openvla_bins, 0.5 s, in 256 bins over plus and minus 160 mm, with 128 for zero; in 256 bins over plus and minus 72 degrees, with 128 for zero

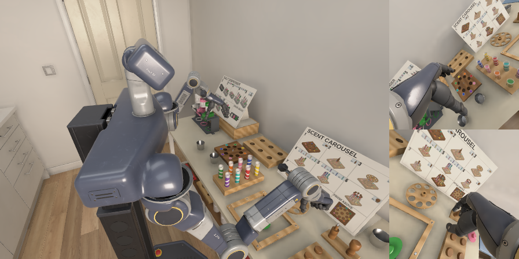R 435 296 739, 5 85 53, 91 -25 32, 21, tips 15 21 125, 15 72 126, 6 43 74, -10 41 66, -21 39 59. L 118 -69 1043, 4 86 51, -99 11 -11, 96, tips 15 12 123, 21 -106 124, 4 -106 125, -13 -107 122, -28 -104 102. Base. Camera 803, -4 -86 -51

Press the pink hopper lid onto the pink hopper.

174 172 72 127 128 129 56 128 128 128 128 128 128 128 128 128 128 128 128 128 128 128 128 128 128 128 128 128 255 128 128 128 128 128 128 128 128 128 128 128 128 128 128 128 128 128 128
